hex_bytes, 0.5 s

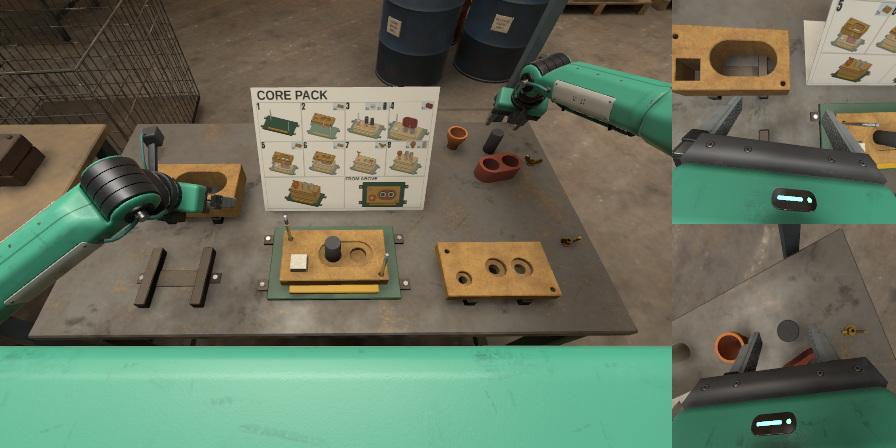R 463 565 698, 10 91 40, 96 1 -27, 63. L -271 498 382, 10 82 56, 99 0 -17, 110. Base. Head 0 57. Camera 672, 0 84 54, 100 0 0

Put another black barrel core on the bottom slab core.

82482D83D7E38098116D7800800800800800800000800800800800800
